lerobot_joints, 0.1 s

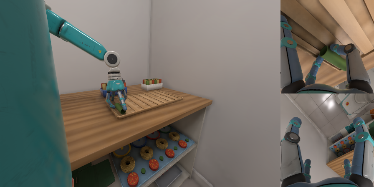R joints 147 53 -123 89 143 -82 -47, 450 -179 347, 0 0 -100, 0 100 0, 126, tips 0 -73 123, 72 0 123, 0 72 123, -72 0 123. L joints 75 106 -98 120 -81 55 16, 324 473 24, 0 -10 -99, 99 -13 1, 24, tips 0 18 123, 92 0 112, 0 -19 123, -96 0 109. Torso joints 334. Base. Head 50 17. Camera 138 72 219, 61 74 -30, 77 -64 0
{"right_j1.pos": 147.2, "right_j2.pos": 52.8, "right_j3.pos": -123.5, "right_j4.pos": 89.0, "right_j5.pos": 143.1, "right_j6.pos": -82.2, "right_j7.pos": -47.2, "right_grip.pos": 100, "right_thumb_x.pos": 0.0, "right_thumb_y.pos": -72.6, "right_thumb_z.pos": 123.2, "right_index_x.pos": 72.4, "right_index_y.pos": 0.0, "right_index_z.pos": 123.3, "right_middle_x.pos": 0.0, "right_middle_y.pos": 72.4, "right_middle_z.pos": 123.3, "right_ring_x.pos": -72.4, "right_ring_y.pos": 0.0, "right_ring_z.pos": 123.3, "left_j1.pos": 74.6, "left_j2.pos": 106.3, "left_j3.pos": -97.8, "left_j4.pos": 119.6, "left_j5.pos": -81.4, "left_j6.pos": 55.4, "left_j7.pos": 15.7, "left_grip.pos": 19, "left_thumb_x.pos": 0.0, "left_thumb_y.pos": 18.0, "left_thumb_z.pos": 122.9, "left_index_x.pos": 92.3, "left_index_y.pos": 0.0, "left_index_z.pos": 112.0, "left_middle_x.pos": 0.0, "left_middle_y.pos": -19.4, "left_middle_z.pos": 123.1, "left_ring_x.pos": -95.8, "left_ring_y.pos": 0.0, "left_ring_z.pos": 109.0, "t1.pos": 333.9, "forward.pos": 0.0, "left.pos": 0.0, "turn_left.pos": 0.0, "pan.pos": 50.4, "tilt.pos": 17.2}

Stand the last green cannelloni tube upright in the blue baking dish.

{"right_j1.pos": 147.3, "right_j2.pos": 52.9, "right_j3.pos": -123.5, "right_j4.pos": 89.1, "right_j5.pos": 143.1, "right_j6.pos": -82.2, "right_j7.pos": -47.2, "right_grip.pos": 100, "right_thumb_x.pos": 0.0, "right_thumb_y.pos": -72.5, "right_thumb_z.pos": 123.2, "right_index_x.pos": 72.3, "right_index_y.pos": 0.0, "right_index_z.pos": 123.3, "right_middle_x.pos": 0.0, "right_middle_y.pos": 72.3, "right_middle_z.pos": 123.3, "right_ring_x.pos": -72.3, "right_ring_y.pos": 0.0, "right_ring_z.pos": 123.3, "left_j1.pos": 75.6, "left_j2.pos": 106.5, "left_j3.pos": -96.8, "left_j4.pos": 122.2, "left_j5.pos": -85.4, "left_j6.pos": 57.8, "left_j7.pos": 20.7, "left_grip.pos": 17, "left_thumb_x.pos": 0.0, "left_thumb_y.pos": 17.2, "left_thumb_z.pos": 122.4, "left_index_x.pos": 95.1, "left_index_y.pos": 0.0, "left_index_z.pos": 109.3, "left_middle_x.pos": 0.0, "left_middle_y.pos": -17.2, "left_middle_z.pos": 122.4, "left_ring_x.pos": -95.0, "left_ring_y.pos": 0.0, "left_ring_z.pos": 109.8, "t1.pos": 333.9, "forward.pos": 0.0, "left.pos": 0.0, "turn_left.pos": 0.0, "pan.pos": 50.3, "tilt.pos": 17.1}
